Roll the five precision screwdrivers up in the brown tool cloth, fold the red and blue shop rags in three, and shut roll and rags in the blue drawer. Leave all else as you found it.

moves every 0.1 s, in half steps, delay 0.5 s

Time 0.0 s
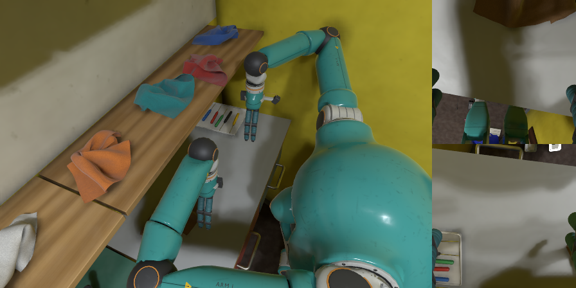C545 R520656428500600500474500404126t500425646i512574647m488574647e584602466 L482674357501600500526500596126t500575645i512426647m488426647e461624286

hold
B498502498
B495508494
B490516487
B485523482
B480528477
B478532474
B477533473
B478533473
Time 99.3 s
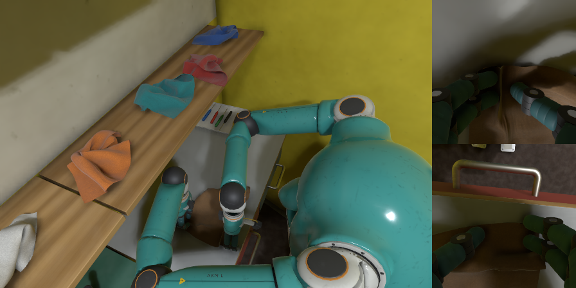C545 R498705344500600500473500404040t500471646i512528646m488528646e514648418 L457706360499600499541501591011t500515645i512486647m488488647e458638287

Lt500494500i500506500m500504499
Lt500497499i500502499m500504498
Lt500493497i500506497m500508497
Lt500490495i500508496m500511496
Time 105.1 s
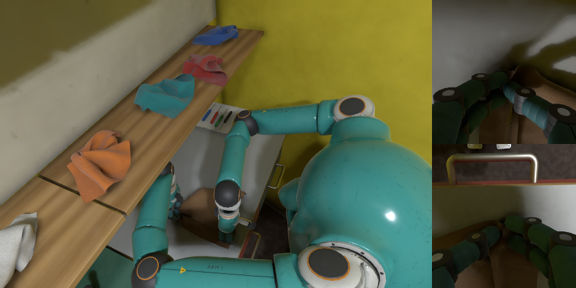C545 R494705346500600499461499408005t500487645i512509647m488510647e514648419 L447702364499600498541502591000t500508646i512495647m488496648e458636292

Rt500506497i500494497m500495497
Rt500509496i500491496m500492496
Rm500493497
hold
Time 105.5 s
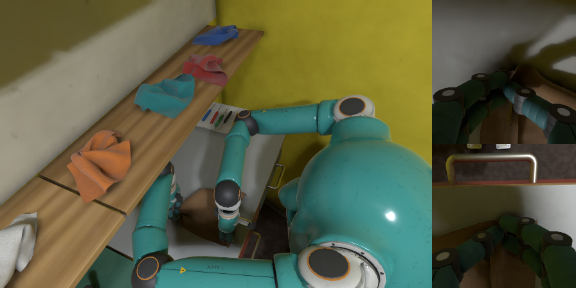C545 R494705346500600499461499408000t500491646i512504648m488505647e514648419 L447702364499600498541502591000t500508646i512495647m488496648e458636292

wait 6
R504490501502494500500 L503498496507492507500
R506476503502490500500 L505496495512484514500
R508470503500490500500 L505490493513484518500
R509476507500490500500 L506484491511488518500
R508480511500488500500 L504482490511490518500
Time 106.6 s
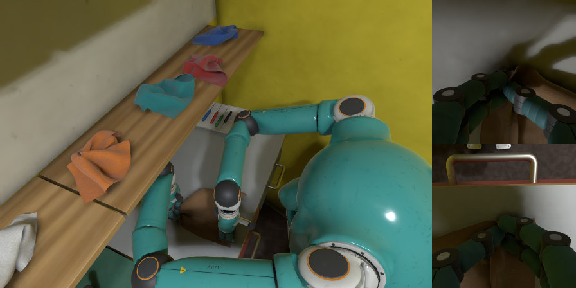C545 R494705346500600499461499408000t500492646i512503647m488503647e514648419 L447702364499600498541502591000t500508646i512495647m488496648e458636292

R508480513500488498500 L502480490511488518500
R506478513500488498500 L504480490512486516500
R506478513500486500500 L504480490512486516500
R505476517500484500500 L502478490512486516500e500486478
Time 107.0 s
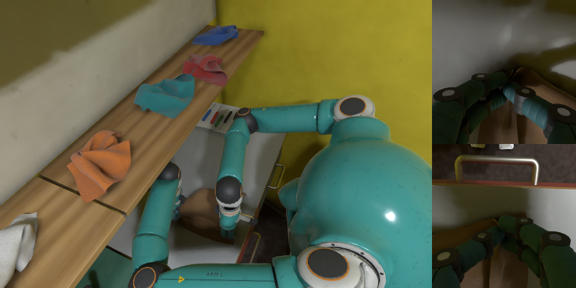C545 R496701347500600500467500406000t500492646i512503648m488504647e513646419 L448700363489599505533499594000t500508646i512495647m488496648e457635287

R507476519500484500500 L502476490514486516500
R505476519502484500500 L502476490514486514500
R505476519502482502500 L504476490514484514500
R504472525501480504500 L502474488516482515500
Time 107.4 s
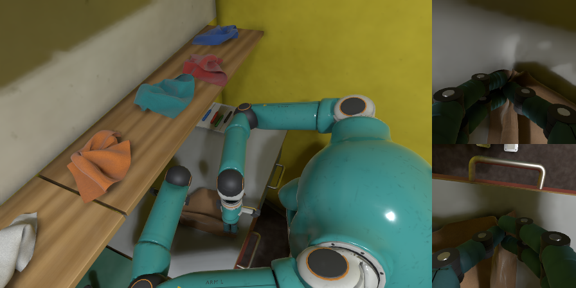C545 R497696349500600500476500403000t500492646i512503647m488504647e514643422 L448696361475596511524495597000t500508646i512495647m488496648e457633281

R504472529503478505500 L502472488518480513500
R503470533507476507500 L504470488518478511500
R503468535508474511500 L504470488520476511500
R500468538508472513500 L506470489523476510500
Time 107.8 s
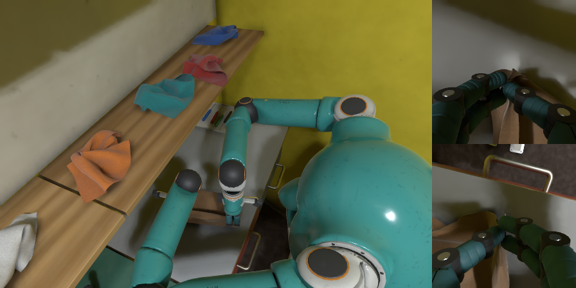C545 R498691353500600500488500401000t500492646i512502647m488504647e514640425 L448691360463591517515487598000t500508646i512495647m488496648e457631277

R500468540510470514500 L506468489523476510500
R497468542512470514500 L506468491525478510500
R496468540514470514500 L507468491525478508500
R494468540514472514500e518446527 L507468491525478508500
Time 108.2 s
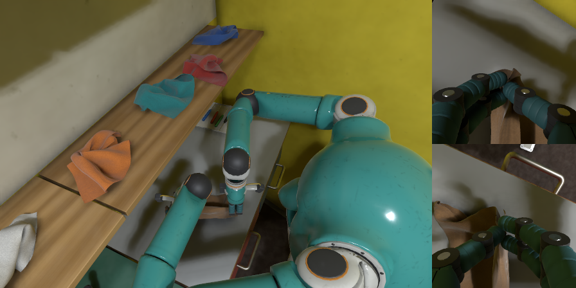C545 R499684360495600503505503400000t500492646i512502647m488504647e516635430 L449684357451584522502475597000t500508646i512495647m488496648e458631273

R492468537516474517500e520432525 L507470493523480508500
R490470537516476517500e521444522 L507470495523482506500
R486470536518474515500 L507470497525482506500
R484470538520474515500 L505472497525482506500
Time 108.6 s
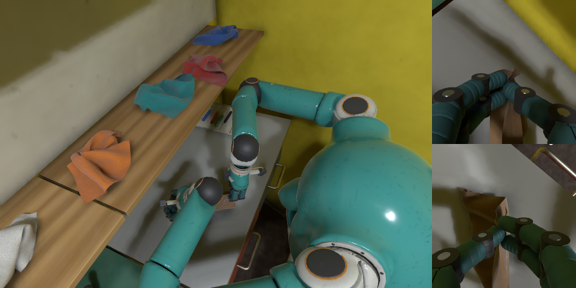C545 R498677369483598508526512404000t500492646i512502647m488504647e519628437 L450677355441576527488458590000t500508646i512495647m488496648e458632269

R480468539521476520500 L504468499525482506500
R476468539521476520500 L502468500525484506500e499502506
R473470540523478520500 L501470504526484504500e497502506
R469472540525480522500 L499470506526486504500
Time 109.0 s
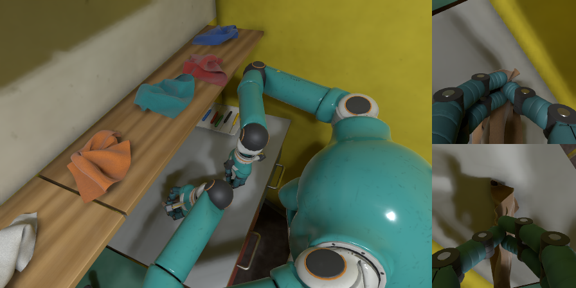C545 R496670377469594514541527413000t500492646i512502647m488504647e523617442 L451670354433568531478442578000t500508646i512495647m488496648e459633268

R468472537527480522500 L497470508526486504500
R468474535525482520500 L493474507523488506500
R466476535525484520500 L491476509521490505500
R466480533523488518500 L490480513519492505500
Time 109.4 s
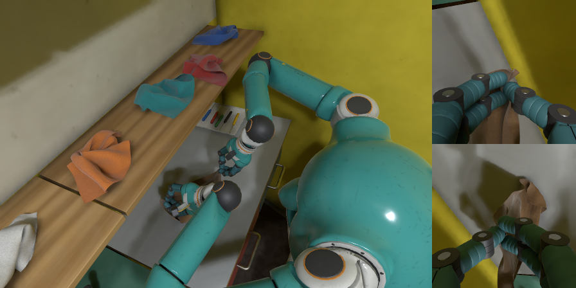C545 R491663385454586521552545427000t500492646i512502647m488504647e528611446 L452664354426558534471427562000t500508646i512495647m488497648e459634269

R465482531522490518500 L488482514517492505500
R463484531520490517500 L484484514517492505500
R461486530520490517500 L479484515517494505500
R459486530520492517500 L477484519515496504500e498488502
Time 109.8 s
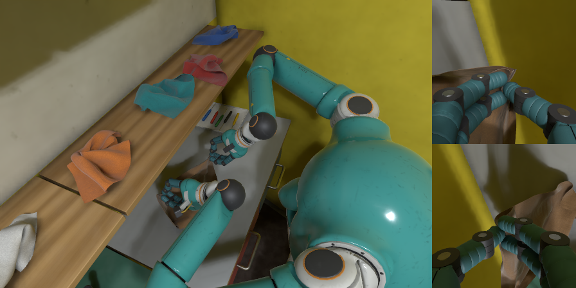C545 R484657394438573529552566445000t500492646i512502647m488504647e532607450 L450657355421549536469416545000t500508646i512495647m488497648e459636270

R455486531520494517500 L473484520515496504500e493458505
R450488533520494517500 L470486522515496504500e493436505
R450490533518494515500 L466488523514496504500e495428507
R448488532518496517500 L464486525511498506500e498420512
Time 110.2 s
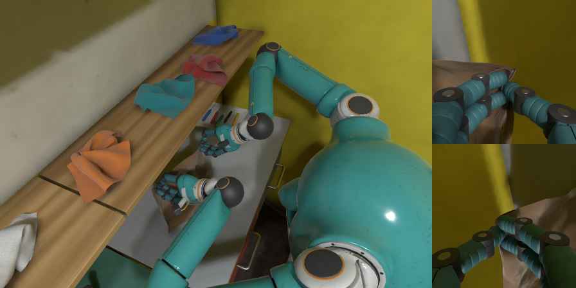C545 R475653400427559534546580461000t500492646i512502647m488504647e535606452 L447653358417541538470410532000t500507646i512495647m488497648e459638272

R448494532516498517500e501520506 L460492524510498504500e499422516
R447494530514498516500 L457492526510498504500e503424521
R449494528512498514500 L457492526510498504500e506428523
R467496519509498509500 L473494516506500503500e506454515
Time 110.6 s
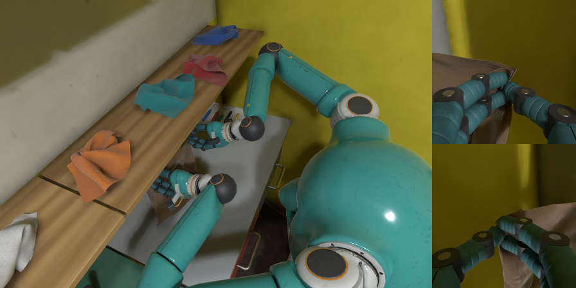C545 R465650407419544538537589475000t500492646i512502647m488504647e537606454 L441650363415534539472406520000t500507646i512495647m488497648e458631273

L491498505e503482505
hold
hold
hold
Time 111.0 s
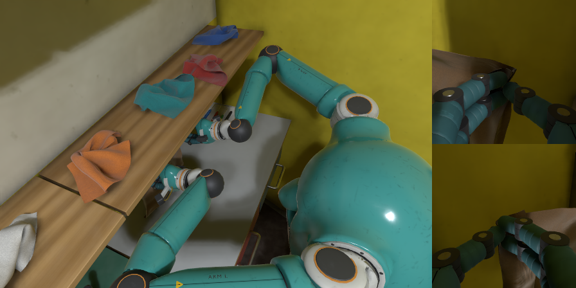C545 R454648414414530540527595486000t500492646i512502648m488504647e537609455 L432648368413528540475404512000t500507646i512495647m488497648e457614277

hold
hold
hold
hold
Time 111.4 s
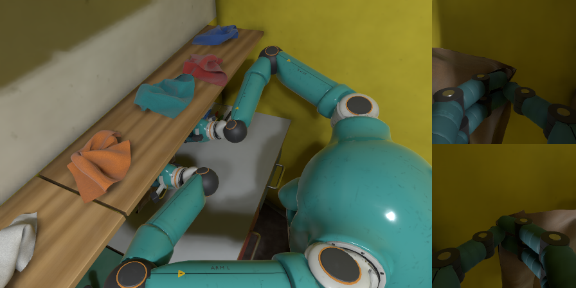C545 R451647416412527540524596489000t500492646i512502648m488504647e537610455 L430647369412526540476404511000t500507646i512495647m488497648e458608279

hold
hold
hold
hold
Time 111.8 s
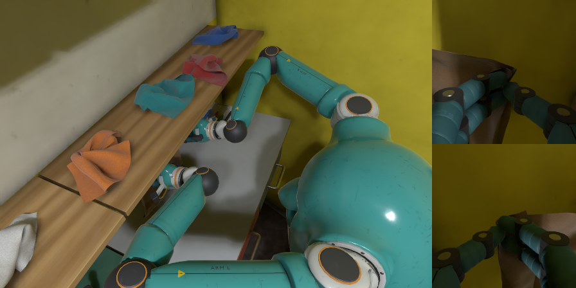C545 R451647416412527540524596489000t500492646i512502648m488504647e537610455 L430647369412527540476404511000t500507646i512495647m488497648e458608279

hold
hold
hold
hold
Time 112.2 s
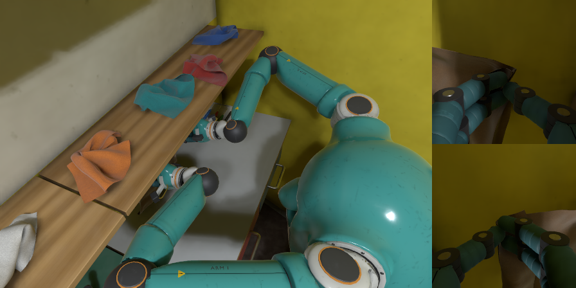C545 R451647416412527540524596489000t500492646i512502648m488504647e537610455 L430647369412527540476404511000t500507646i512495647m488497648e458608279

hold
hold
hold
hold
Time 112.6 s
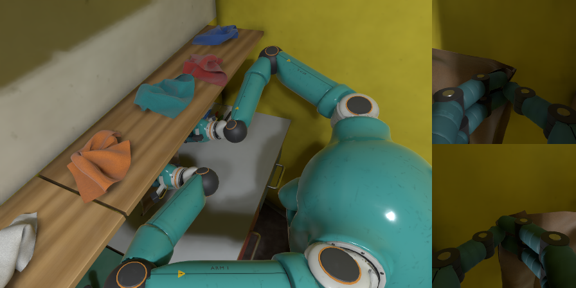C545 R451647416412527540524596489000t500492646i512502648m488504647e537610455 L430647369412527540476404511000t500507646i512495647m488497648e458608279

hold
hold
hold
hold
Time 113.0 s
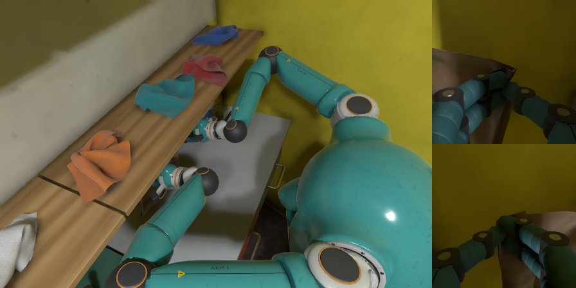C545 R451647416412527540524596489000t500492646i512502648m488504647e537610455 L430647369412527540476404511000t500507646i512495647m488497648e458608279

hold
hold
hold
R520504491495500491500 L520504491495500491500
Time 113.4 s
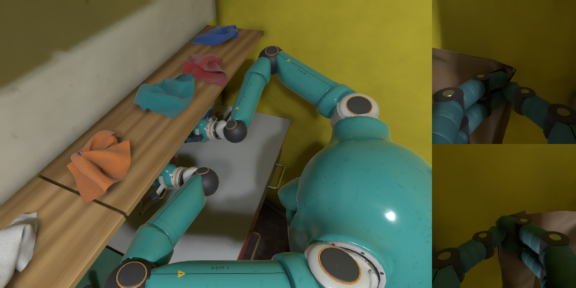C545 R451647416412527540524596489000t500492646i512502648m488504647e537610455 L430647369412527540476404511000t500507646i512495647m488497648e458608279

R539506482492500485500 L539508482492500485500
R546506479493500483500 L546508479493500483500
R542510480493500483500 L540510480493500483500
R537514484493500483500 L535512483493500483500
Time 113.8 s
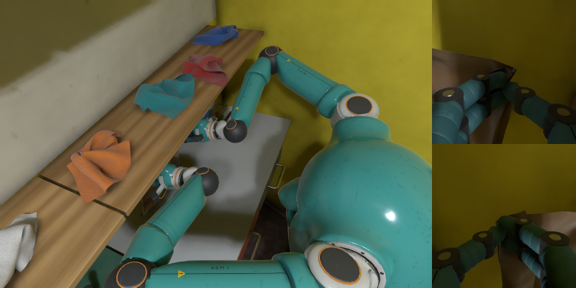C545 R451647416412527540524596489000t500492646i512502648m488504647e537610455 L430647369412527540476404511000t500507646i512495647m488497648e458608279

R535514483492500485500 L535514483492500485500e504486501
R535514483493500483500 L537514484490500484500
R537516484493500483500 L535516483491500482500
R535516483493500483500 L535516485491500480500
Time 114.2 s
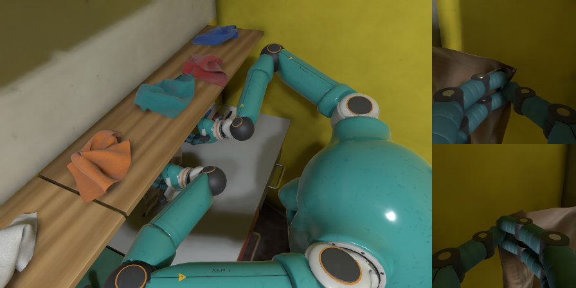C545 R459649412416537539534593485000t500492646i512502648m488504647e538608455 L437649366416537539466407515000t500507646i512495647m488497648e459607277

R535520485491500480500 L535520485491500480500
R533522485491500480500 L533522485491500482500
R533524485491500480500 L533526485491500480500
R533528485491500480500 L533528485491500478500
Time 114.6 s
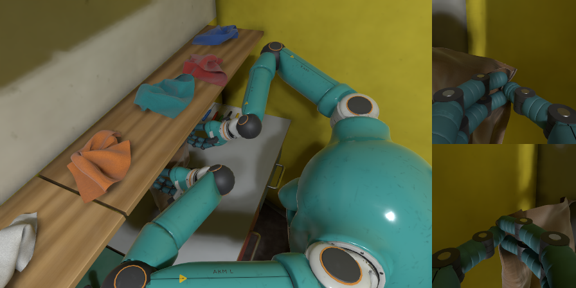C545 R466652409421550536545587480000t500492646i512502647m488504647e539607455 L445652362421549536455413521000t500507646i512495647m488497648e459604276

R533530485491500480500 L531530485491500478500e502498500
R533532485489500478500 L531532485489500480500e500498500
R530532487489500478500 L529532484489500480500e500502502
R530532487491500478500 L529532486491500478500
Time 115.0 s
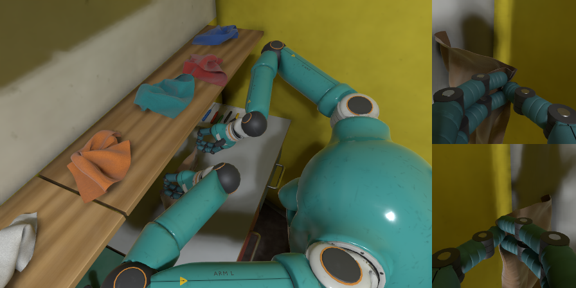C545 R474657405429562533557578474000t500492646i512502647m488504647e539606456 L453657359429562533444422526000t500508646i512495647m488497648e459604276

R530534487491500478500 L529536486491500478500
R527530486489500480500 L529532486491500480500
R529536486489500478500 L530536487489500478500
R528538488489500478500 L528538488489500478500
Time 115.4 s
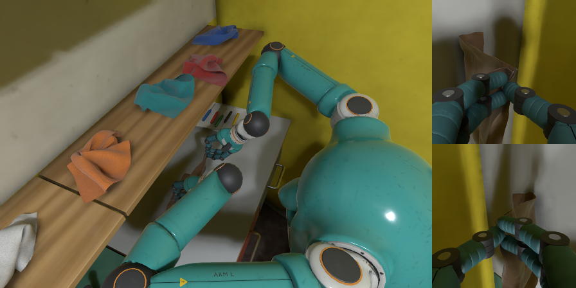C545 R481664402439574528568567469000t500492646i512502647m488504647e539607456 L460664355439574528433433531000t500508646i512495647m488497648e459604276

R528538488489500478500 L526538488489500478500
R526536488491500478500 L526538488489500478500
R524536488491500480500 L526536488491500480500
R522534489491500482500 L522536489491500482500e498512502
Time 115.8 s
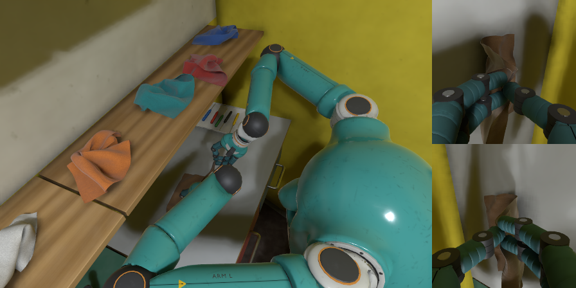C545 R488671399452585522577553465000t500492646i512502647m488504647e539609456 L467671352452585522423447535000t500508646i512495647m488497648e459606276

R522532489492500485500 L520532491492500485500e499510504
R520528491494500485500 L520528491494500485500
R520530491494500487500 L520530489494500485500
R517526493494500487500 L515526492494500487500
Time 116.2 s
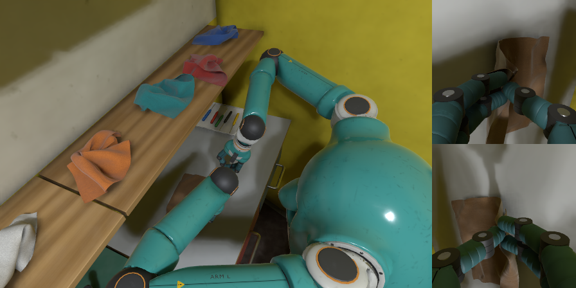C545 R494680396466593516584537462000t500492646i512502647m488504647e539613457 L473680350466593516416463539000t500508646i512495647m488497648e458610276

R517524493494500489500 L515526492494500489500
R515524494496500489500 L515524492495500491500
R515522494495500491500 L515522492495500491500
R513520494495500491500 L513522494495500491500
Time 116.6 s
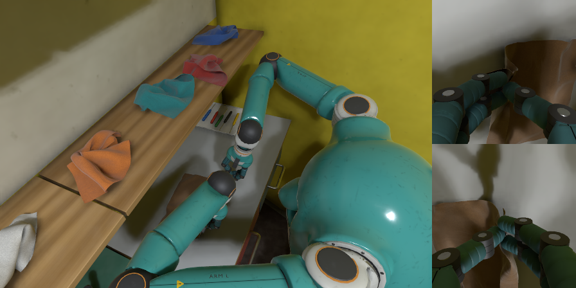C545 R499687394477597511588525460000t500492646i512502647m488504647e538617457 L478686347477597511412475540000t500508646i512495647m488497648e458613276

R511518494497500493500 L511518496497500493500
R505512497 L507510497499500496500
L502504498
R500500500
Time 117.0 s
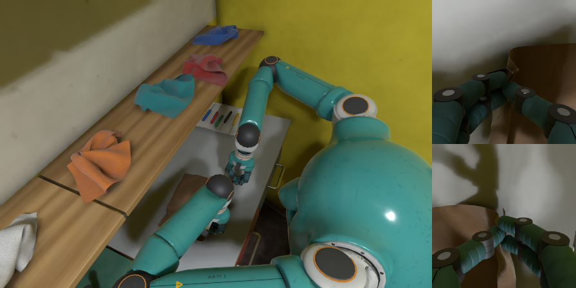C545 R503692392485599507590516459000t500492646i512502647m488504647e538620457 L481692346485599507410483541000t500508646i512495647m488497648e457616277

hold
hold
R500506502 L498506502
R498512502 L496512501
